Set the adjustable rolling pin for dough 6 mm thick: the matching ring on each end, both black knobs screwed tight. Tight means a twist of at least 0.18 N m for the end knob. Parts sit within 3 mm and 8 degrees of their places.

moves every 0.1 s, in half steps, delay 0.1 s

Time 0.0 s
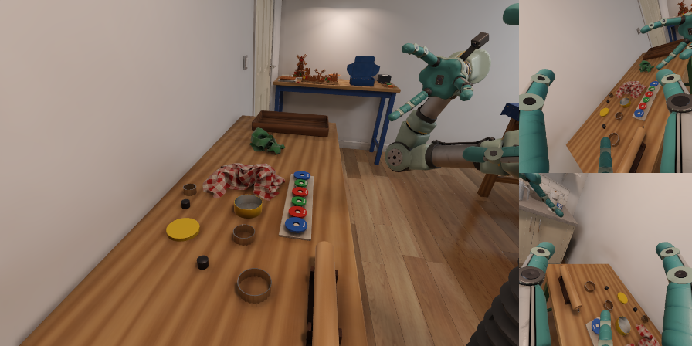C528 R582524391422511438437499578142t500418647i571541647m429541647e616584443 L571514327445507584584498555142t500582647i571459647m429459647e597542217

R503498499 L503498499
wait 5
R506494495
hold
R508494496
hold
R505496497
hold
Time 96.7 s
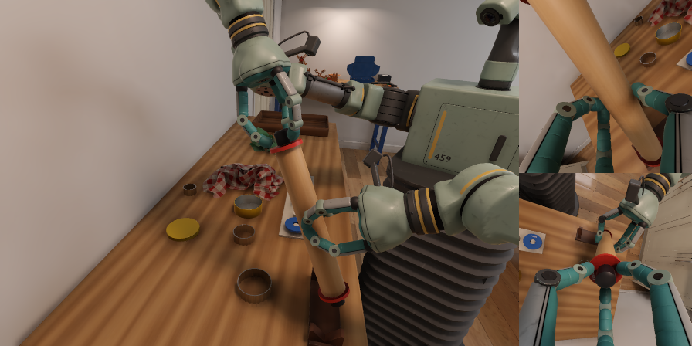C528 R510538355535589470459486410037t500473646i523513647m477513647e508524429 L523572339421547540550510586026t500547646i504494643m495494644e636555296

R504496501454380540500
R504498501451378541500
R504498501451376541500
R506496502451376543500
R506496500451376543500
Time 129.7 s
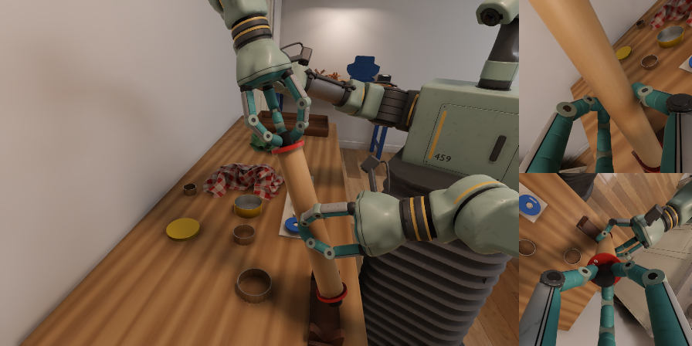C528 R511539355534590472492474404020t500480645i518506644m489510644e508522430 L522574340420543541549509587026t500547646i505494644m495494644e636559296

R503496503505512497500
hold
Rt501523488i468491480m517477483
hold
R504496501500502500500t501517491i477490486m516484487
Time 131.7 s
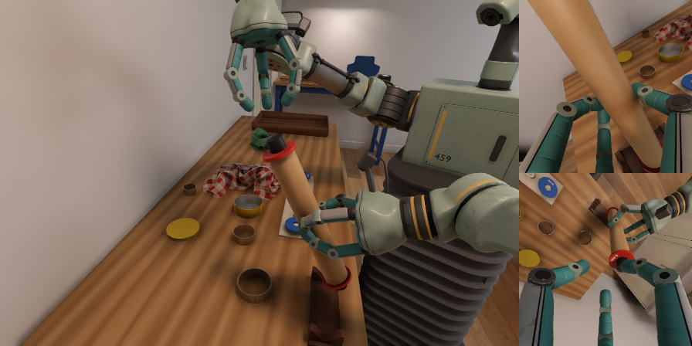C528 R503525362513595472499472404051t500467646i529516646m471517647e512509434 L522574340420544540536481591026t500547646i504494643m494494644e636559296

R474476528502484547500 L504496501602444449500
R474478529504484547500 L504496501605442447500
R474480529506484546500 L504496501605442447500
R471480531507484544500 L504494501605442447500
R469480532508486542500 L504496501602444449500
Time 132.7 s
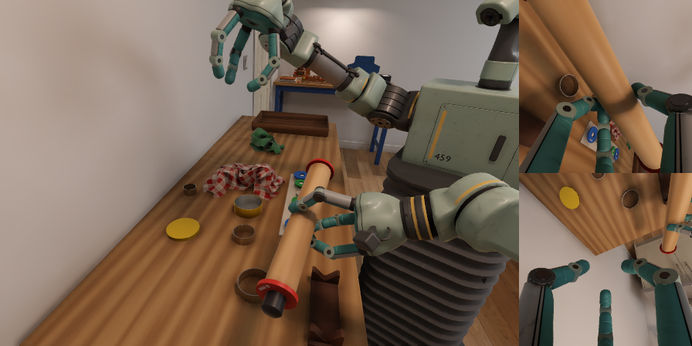C528 R490519373467591476530486406051t500467646i529517646m471517647e515502446 L522574340420544540451413500026t500546646i505494643m494494644e635569299

R504496501499500502500 L553526504483496474500
L555532505477496467500
L551538506475496467500
L546542506474496464500
L541546505474496464500
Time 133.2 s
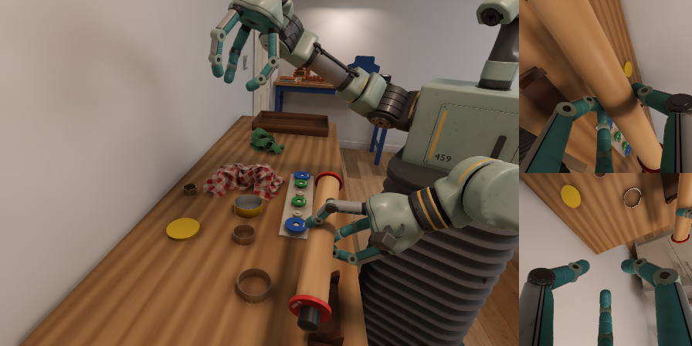C528 R489519373465591476530487406051t500467646i529517646m471517647e515502447 L532582341430565530433426505026t500546646i505494643m495493644e637561296

L534550505474498462500
L529554503474498462500
L522560503476498463500
L518564502477496467500
L514562502483498476500
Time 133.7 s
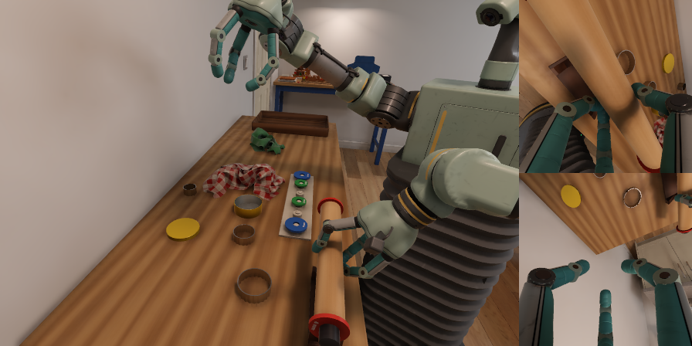C528 R489519373465591476530486406051t500467646i529517646m471517647e515502447 L539595341450585516416448515026t500546646i505494643m495494644e631551298

L508554501486498483500
R506496500 L506536500
hold
hold
hold
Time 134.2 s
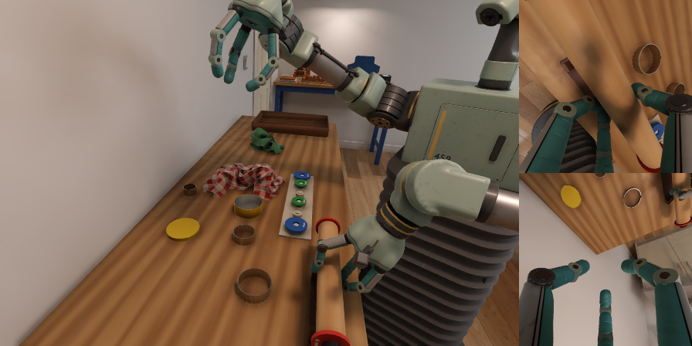C528 R489519373466591476530486406051t500467646i529517646m471517647e515502447 L540604341459591509411458518026t500546646i505494643m495494644e626551301

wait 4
L503494499
hold
hold
hold
L506514502
L508536501
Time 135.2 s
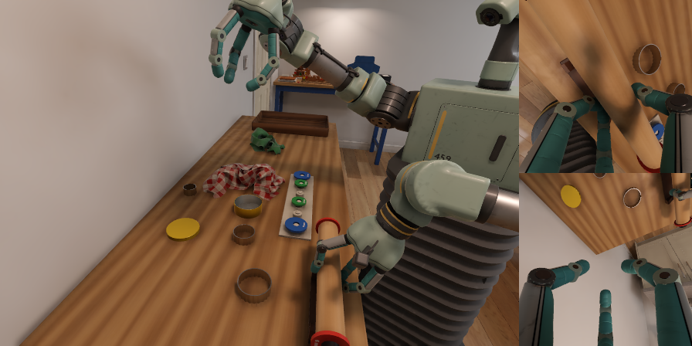C528 R489519373466591476530486406051t500467646i529517646m471517647e515502447 L540605341458591509411458518026t500546646i505494643m495494644e626551301

L510556501
L510562501
L508554501
L506540502
L504524501
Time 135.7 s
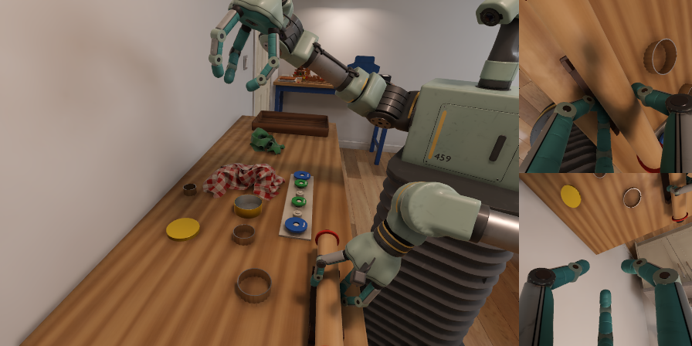C528 R489519373466591476530486406051t500467646i529517646m471517647e515502447 L541615341459591509411458518026t500546646i505494643m495494644e627558302

L504518501
hold
hold
hold
hold
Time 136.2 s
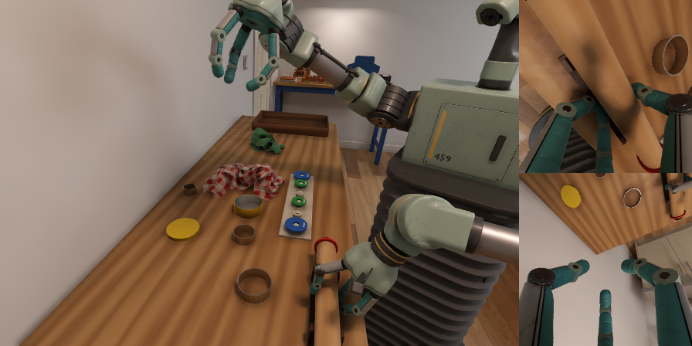C528 R489519373466591476530486406051t500467646i529517646m471517647e515502447 L541619341458591509411457518026t500546646i505494643m495494644e627561302

L504498501t500485498i487509491m513509491
Lt500499500i499500500m501500500
Lt500501500i501500500m499499500
Lt500503500i502500500m498499500
Lt500503500i503499499m498499499
Lt500507500i512495500m489495500
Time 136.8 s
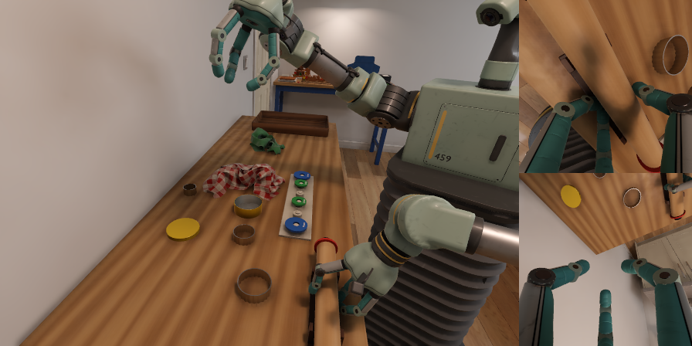C528 R489519373465591476530486406051t500467646i529517646m471517647e515502447 L541619341458590509411457518032t500549646i506492645m492491645e627561302

Lt500515500i532485501m472487501
Lt500520500i539481502m463482502
Lt500514500i532484501m469484501
Lt500508500m481490500
L502490501t500500501i507496500
